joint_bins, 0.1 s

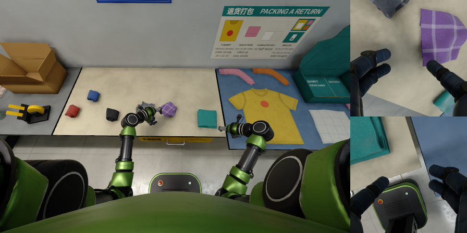R joints 33 -14 119 48 -102 78, 402 -311 891, 28 0 -96, -26 -96 -7, 55, tips 0 -36 145, 12 36 147, -12 36 147. L joints 1 -10 104 55 -52 117, 516 114 865, 32 -31 -90, 65 -62 44, 49, tips 0 34 146, 12 -33 146, -12 -33 146. Torso joints 678. Base. Head 0 62. Camera 96 0 1665, 47 0 -88, 0 -100 0

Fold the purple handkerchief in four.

128 128 128 128 128 128 111 128 128 128 128 128 128 128 128 128 125 128 125 134 133 124 101 128 128 128 128 128 128 128 128 128 128 128 128 128 128 128
